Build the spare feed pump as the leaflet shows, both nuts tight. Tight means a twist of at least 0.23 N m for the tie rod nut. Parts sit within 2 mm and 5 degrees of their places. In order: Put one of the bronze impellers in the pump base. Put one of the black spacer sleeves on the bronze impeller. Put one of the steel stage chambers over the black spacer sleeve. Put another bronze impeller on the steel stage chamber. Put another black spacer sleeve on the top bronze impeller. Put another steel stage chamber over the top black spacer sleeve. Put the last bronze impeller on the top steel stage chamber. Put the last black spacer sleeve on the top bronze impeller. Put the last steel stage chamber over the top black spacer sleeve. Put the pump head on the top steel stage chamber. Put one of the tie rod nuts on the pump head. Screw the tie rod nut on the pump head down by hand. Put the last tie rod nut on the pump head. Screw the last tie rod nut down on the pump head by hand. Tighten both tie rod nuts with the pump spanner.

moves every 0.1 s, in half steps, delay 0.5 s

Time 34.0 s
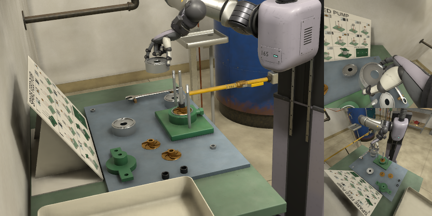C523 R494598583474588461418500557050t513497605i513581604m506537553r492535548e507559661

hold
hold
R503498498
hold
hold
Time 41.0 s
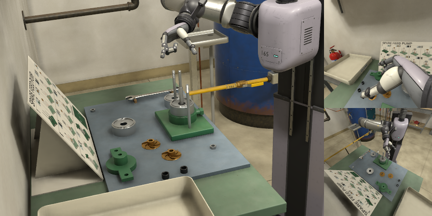C523 R507585545524560423405499470057t513491603i513585605m506536562r492534555e505566660

R577464460491458472500e501470466
R574450456484458470500e501470466
R569436452478462469500e501470463
R560422449471468469500e502470460
R549408447466476468500e505468458
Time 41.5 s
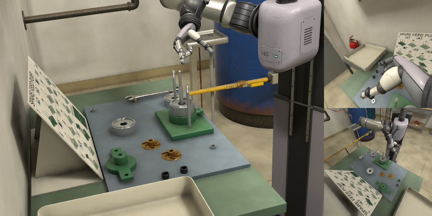C523 R522584539553556436418514445057t513491603i513586605m506536562r492534555e504562654

R534398443461486468500e507468457
R519390439457496469500e510466454
R499388435456506472500e512466453
R479388434456518475500
R459392433459530475500e517464454
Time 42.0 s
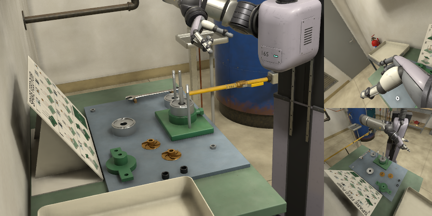C523 R535569530577531444437518424057t513491603i513586605m506536562r492534555e504556647

R443400435463540477500e519464453
R427412436469550480500e523462453
R415426440477558484500e525464451
R407442445485566486500e526466450
R402458453495570486500e528468449
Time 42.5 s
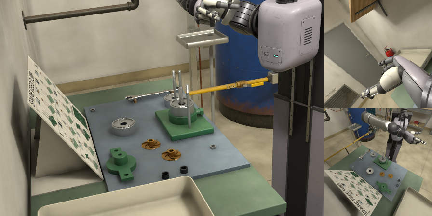C523 R534548518577502436436508424057t513491603i513586605m506536562r492534555e507549637

R402474460506574488500e531470447
R408492469516574489500e533472446
R418510476528572488500e535474442
R431526484537570487500e537478441
R447542493547564484500e537480441
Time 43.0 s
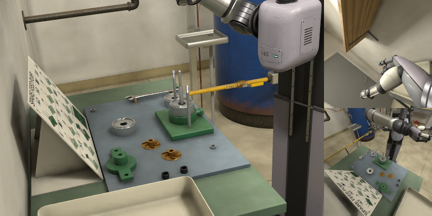C523 R516533505546482413412506453057t513491603i513586605m506536562r492534555e512542628

R466558499555556481500e537484441
R481574508562548481500e538488442
R496586515570542481500e536494443
R506596523576534480500e535498445
R513602530579528480500e533500449
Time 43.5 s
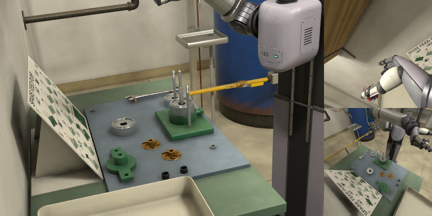C523 R497535500497498400402517502057t513491603i513586605m506536562r492534555e518537616

R516604538581522481500e530504452
R516600545578516483500e527506457
R516588547575512485500e521508464
R513574547564508487500e517508469
R511558541553506488500e515506475
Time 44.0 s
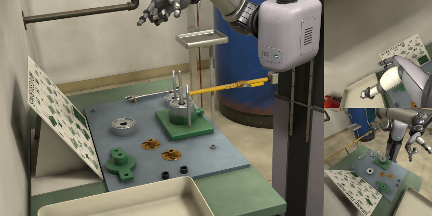C523 R494553503472545415410519539058t513491603i513586605m506536562r492534555e525536605

R510544532540504492500
R508528522527502494500
R506516513517500496500
hold
hold
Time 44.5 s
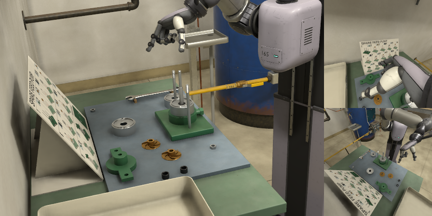C523 R496572513473582449415504553058t513491603i513586605m506536562r492534555e530537598

hold
hold
hold
hold
R501498502
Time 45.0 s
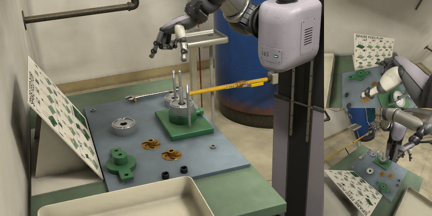C523 R497576517475588460416500554058t513491603i513586605m506536562r492534555e530538597

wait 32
R503520505500504500500t500502501i500497501
R504546509500508500500t500508499i500491496
R505578514500514500500t500514494i499488491
R504602517500516500500t500516487i500489487
R507618517500518500500t499511488i500492489
R506624520500520500500t499503499i500498500
R506626520500520500500t500510499i501489497m500500498r500500498
R506628520500520500500t500502499i500499499m499500500r499500500
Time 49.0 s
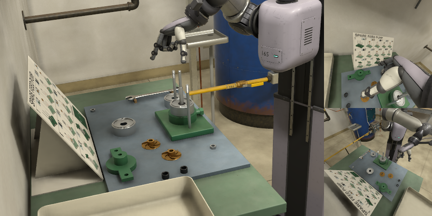C523 R497580518474588461417500556049t513496603i513578605m506536562r492534555e529539597

R506628520500520500500t501511495i502490495m500500499r500500499
R506628520500520500500t500497497i500504499m500500501r500500501
R508628522500520500500
R508626522500520500500
R508618519500518500500
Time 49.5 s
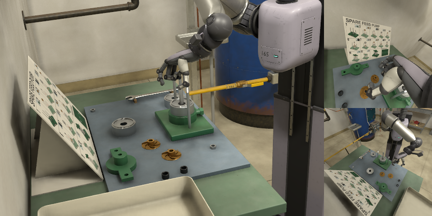C523 R498607522468588465426500567023t513514593i513563593m505536561r492534554e526546592

R507608517500516500500
R506592515500514500500
R503574512500512500500
R504548509
R503526505
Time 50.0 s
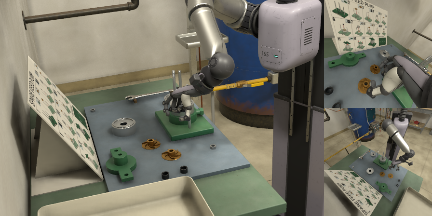C523 R499633526464588470436500577028t513512591i513567591m505536562r492534555e524558585

hold
hold
hold
hold
hold
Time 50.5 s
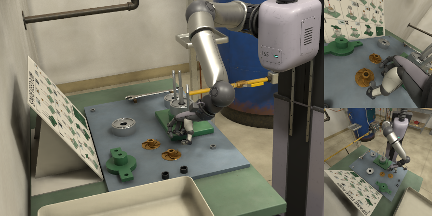C523 R499646528462588472442500581028t513511590i513567591m505536562r492534555e524567582

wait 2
R488512489t500505500i500495500
R475524478
R469530473i501495500
R473526475t501502500
R484516484i500499500
Rt500498500i500499500
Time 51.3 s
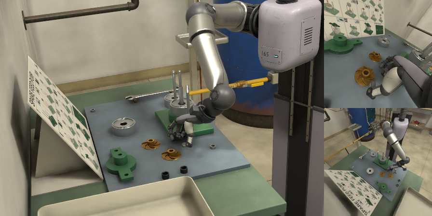C523 R499647528462588472442500581027t513512591i513566592m505536562r492534555e524568582

R499502498t500502499i501495498m500500499r500500499
Rt500508498i501490497m500500497r500500497
hold
Rt500499501i499504502m500500501r500500501
Ri499502502
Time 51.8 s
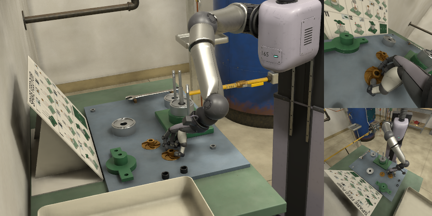C523 R494652523462588473442500581020t514516591i514561591m505536562r492534555e526575579

Rt501500500i500499500
Rt500505499i501493498m500500498r500500498
Rt500508498i501492497
Rt500507498i501493498m500500497
Rt501507498i501493498m500500497r500500498
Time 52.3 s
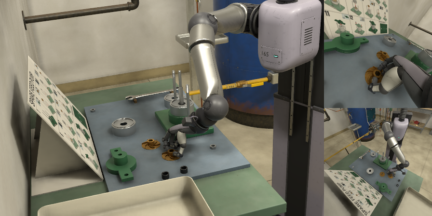C523 R494652523462588472442500581015t514520590i514557591m505536561r492534554e526575579

R503486501r500500498
R501466502500498500500t501507498i501492498m500500497r500500498
R503436508500494500500t501507497r500500498
R505406518500490500500t501508497i502491497m500500497r500500498
R509386535500488500500
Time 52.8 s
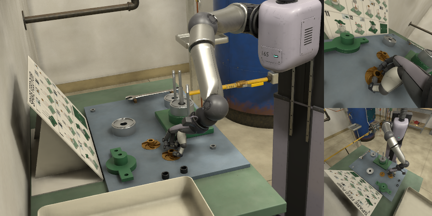C523 R494652523462588472442500581009t514523590i515553590m506536558r492534552e526575579

R513378554500488500500i502491496m500501498r500501498
R520378571500488500500e488384581
R522382585500488500500
R523386591500486500500
R524388595500486500500t500508496m500501499r500501499
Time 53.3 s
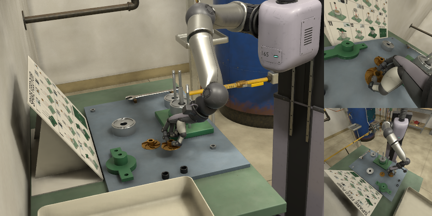C523 R495637526463588470438500578008t515524591i516552592m506536554r492534549e523564584

R526394598502486499500
R528402604503486501500
R529420609503486501500
R528446612501488502500
R525472604500490500500
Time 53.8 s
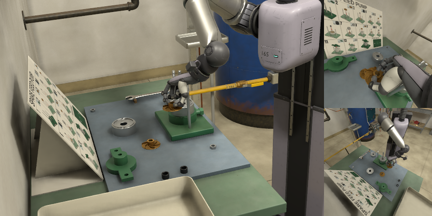C523 R498614543466588467430501572009t515524591i516552592m506538553r492535547e521542603

R522494589500492500500
R517504564502494499500
R512506538502496499500
hold
hold
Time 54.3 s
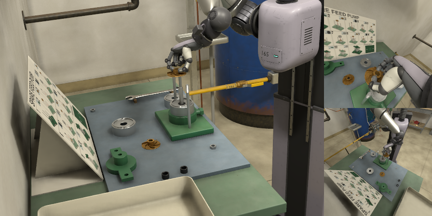C523 R503602565469588464424500565009t515524591i516552592m505538552r492536547e522531628

hold
hold
R500502500507486503500
R497506499511474505500
R497522499511472505500
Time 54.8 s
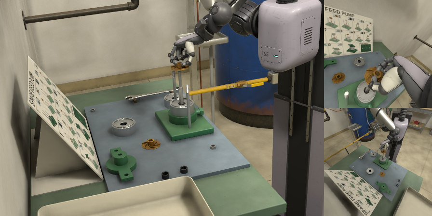C523 R505602571470588464423500564009t515524591i516552592m505538552r492536547e521531637

R500540500507478503500
R502564499503482501500
R502580499500482500500
R502592499
R502594499
R503590501
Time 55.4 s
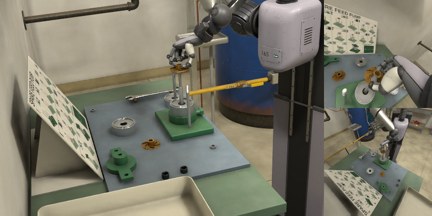C523 R505607572473589464415495552009t515524591i516552592m505538552r492536547e520532638

R502580499
R503564501
R503546501
R503526501
hold
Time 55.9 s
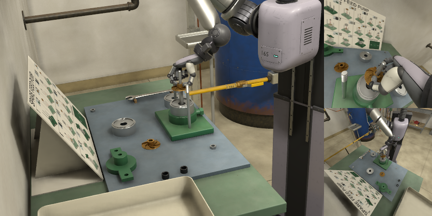C523 R505625571476589462411495546009t515524591i516552592m505538552r492536547e515538629

hold
hold
Rt500506498i500493496
Rt500502499i500497499
R500498500t500499500i500501500
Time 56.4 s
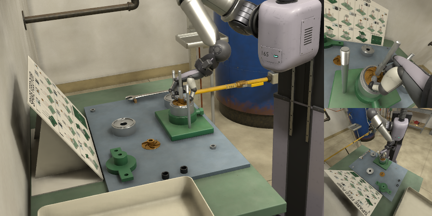C523 R505632571476589462411496546009t515524591i516552592m505538552r492536547e512542623

R503494501t500498500i501502500
R502474499500498500500t499496501i500504500
R502450499t499495500i500504500e510478539
R502418499500496500500t498490500i498513500m500499504r500499504
R502394499500494500500t498491499m500499505
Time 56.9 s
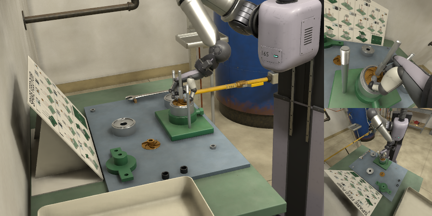C523 R505632571476589462411496546009t516523591i515552592m505538552r492536547e512542623

R499378491500492500500i498509499m500500505r500499504
R495376475499490498500m500500505r500499505
R486398444499490498500m500500505
R478428411499490498500m500499504
R473470387497490499500r500500502
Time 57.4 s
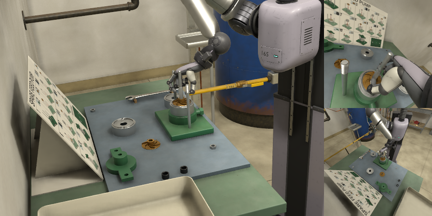C523 R504619571477590462410496544027t513512591i514566592m505537556r492535550e515538631

R476506373497492499500r500500501
R486540376497492499500
R496566384497492499500
R505584395497492499500
R511596400497492499500
